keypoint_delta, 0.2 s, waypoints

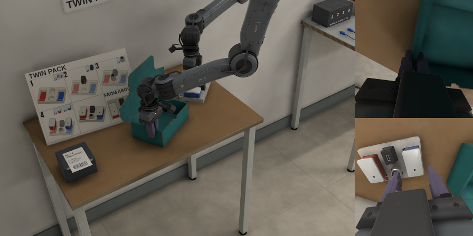R 12 1095 1678, 0 100 0, -25 0 -97, 56. L -149 1140 1372, 0 100 0, 48 0 88, 13. Base. Camera 1203, -3 62 79, 100 5 0

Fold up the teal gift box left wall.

R500500500 L501500500513501524487501477 B500500500
